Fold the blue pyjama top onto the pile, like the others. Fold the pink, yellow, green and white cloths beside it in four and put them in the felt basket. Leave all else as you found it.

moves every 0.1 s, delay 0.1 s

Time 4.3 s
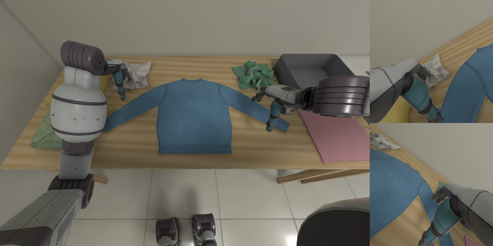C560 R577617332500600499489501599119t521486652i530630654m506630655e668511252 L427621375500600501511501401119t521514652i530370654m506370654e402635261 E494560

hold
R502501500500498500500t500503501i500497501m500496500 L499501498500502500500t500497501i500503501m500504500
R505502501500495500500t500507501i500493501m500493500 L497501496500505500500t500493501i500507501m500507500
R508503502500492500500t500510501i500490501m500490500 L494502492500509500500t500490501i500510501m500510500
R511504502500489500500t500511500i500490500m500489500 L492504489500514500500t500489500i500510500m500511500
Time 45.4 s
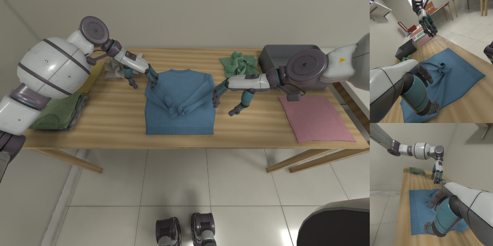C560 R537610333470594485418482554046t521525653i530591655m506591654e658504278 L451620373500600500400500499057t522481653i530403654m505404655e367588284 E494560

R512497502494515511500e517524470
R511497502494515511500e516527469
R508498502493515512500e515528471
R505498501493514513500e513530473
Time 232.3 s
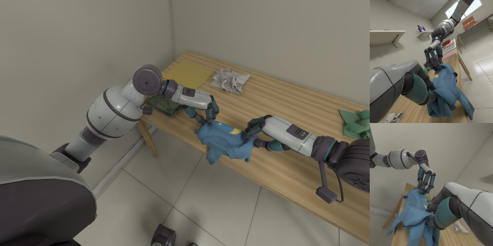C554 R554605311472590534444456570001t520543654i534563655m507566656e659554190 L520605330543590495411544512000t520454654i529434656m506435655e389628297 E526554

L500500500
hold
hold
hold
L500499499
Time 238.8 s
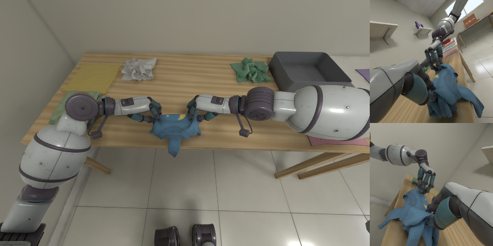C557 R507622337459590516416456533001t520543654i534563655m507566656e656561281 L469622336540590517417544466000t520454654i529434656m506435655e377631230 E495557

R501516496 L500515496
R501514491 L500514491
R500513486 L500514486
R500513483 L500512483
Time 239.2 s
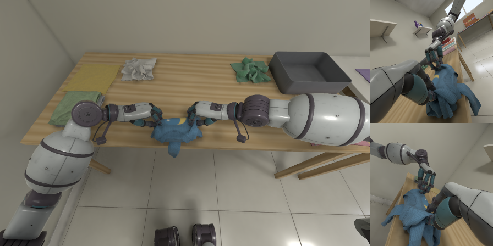C557 R507629335459590516416456533001t520543654i534563655m507566656e655565280 L469629334540590517417544466000t520454654i529434656m506435655e378633225 E495557

R500512483 L500511482
R500511483 L500510483
R500509483 L500510484
R500509482 L500509483499500500500
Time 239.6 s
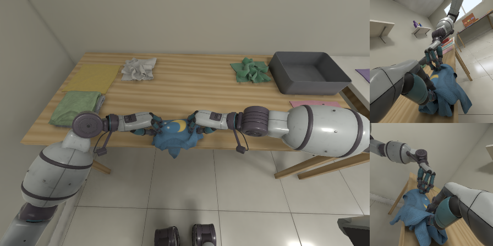C557 R507634328459590516416456533001t520543654i534563655m507566656e656570275 L469634327540590518417544465000t520454654i529434656m506435655e377633216 E495557

R500508483 L500508482
R500506485 L500505485e501500484
R500503489 L500503490
L500502495
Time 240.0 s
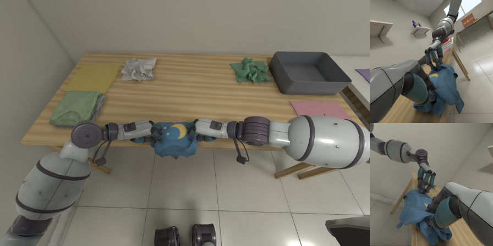C557 R507637321459590516416456533001t520543654i534563655m507566656e657574270 L469637320540590517417544465000t520454654i529434656m506435655e377632209 E495557

R500501499
hold
L500500500
hold
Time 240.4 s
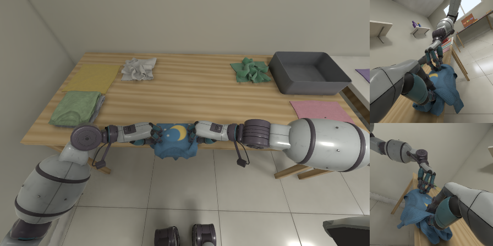C557 R508638319459590516416456533001t520543654i534563655m507566656e658574269 L469638319540590517417544465000t520454654i529434656m506435655e377632207 E495557

hold
hold
L499500500
hold
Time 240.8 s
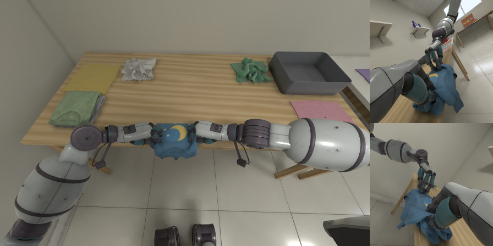C557 R508638319459590516416456533001t520543654i534563655m507566656e657574269 L469638318540590517417544465000t520454654i529434656m506435655e377632207 E495557

hold
hold
hold
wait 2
R500500502 L500500502
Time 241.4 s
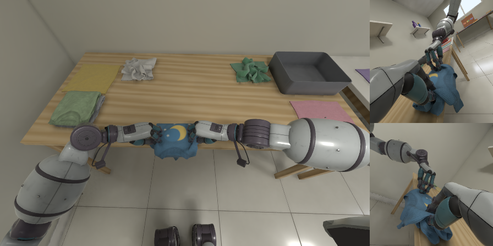C557 R508638319459590516416456533001t520543654i534563655m507566656e657574269 L469638318540590517417544465000t520454654i529434656m506435655e377632207 E495557

R500500505 L500500505
R500500509 L500500509
R500501512 L499500512
R501501513 L499501513
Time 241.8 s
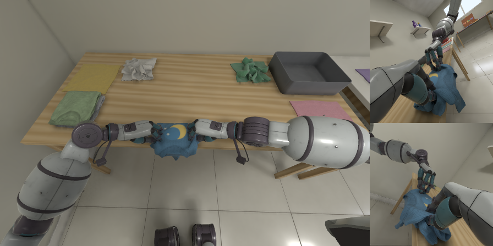C557 R507638322459590516416456533001t520543654i534563655m507566656e657574271 L469638321540590517417544465000t520454654i529434656m506435655e377632209 E495557

R500501512 L500501513
R500500513 L500500512
R500500512 L500500512
R500500513 L500500513
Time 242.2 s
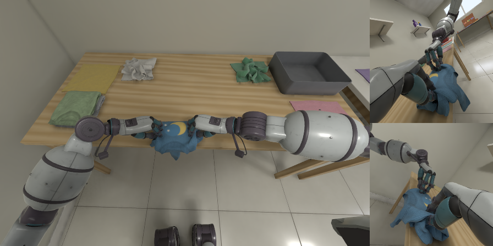C557 R507638328459590516416456533001t520543654i534563655m507566656e656572274 L469638326540590517417543465000t520454654i529434656m506435655e378633214 E495557

R500501513 L499500513
R500500513e498491511 L499501512
R500500512e497491511 L500500512
R501500512e496493510 L500501512
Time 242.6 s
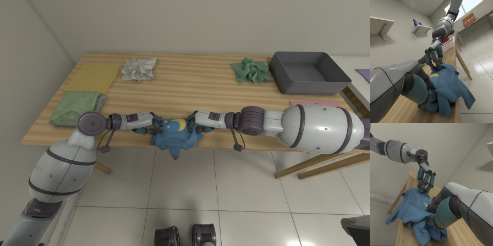C557 R507638333459590516416456533001t520543654i534563655m507566656e655570279 L468638332540590517417544465000t520454654i529434656m506435655e379634219 E495557

R501501512e497495509 L500501513
R501501513e497495509 L500500513
R500500513e496495509 L499500512
R499499510e497495507 L499500510
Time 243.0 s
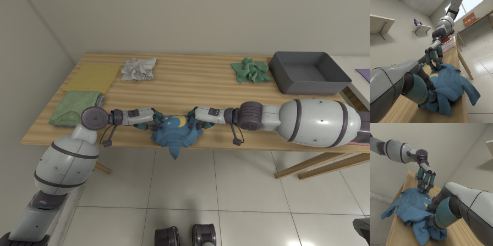C557 R508638338459590516416456533001t520543654i534563655m507566656e653567282 L468638337540590517417544465000t520454654i529434656m506435655e380634224 E495557

R500500507e498497505 L500501507
hold
L500500501
R500500500
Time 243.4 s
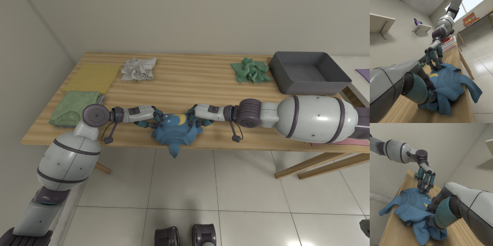C557 R507638340459590516416456533001t520543654i534563655m507566656e652566285 L468638340540590517417544465000t520454654i529434656m506435655e381634227 E495557

hold
hold
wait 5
R500497502 L500497501
R500493503 L500493503
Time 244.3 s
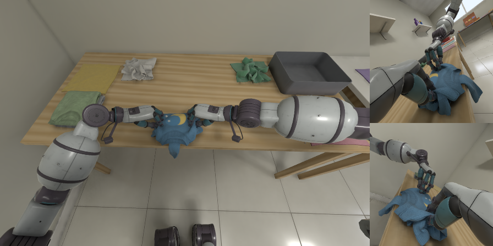C557 R507638341459590516416456533001t520543654i534563655m507566656e652566285 L468638340540590517417544465000t520454654i529434656m506435655e381634227 E495557

R500490505 L500490505
R500488507 L500488507
R500487508 L500488508
R500488508 L500489509
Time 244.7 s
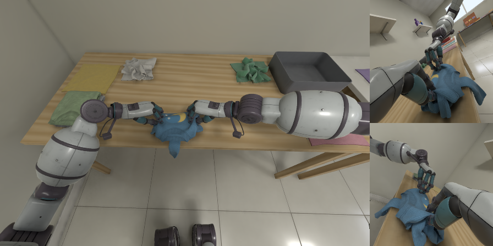C557 R507634343459590516416456533001t520543654i534563655m507566656e652563286 L468634342540590517417543465000t520454654i529434656m506435655e380634230 E495557

R500491509 L500491509
R500493509 L500492509
R500494511 L499495510
R500496511 L499497511
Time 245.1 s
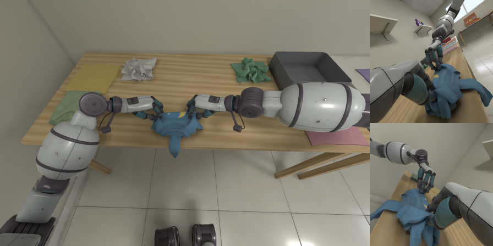C557 R507630347459590516416456533001t520543654i534563655m507566656e652559289 L468630346540590517417543465000t520454654i529434656m506435655e380633235 E495557

R500497512 L500497512
R500498513 L500497513
R500498514 L500498514e507501511
R500498515 L499498515
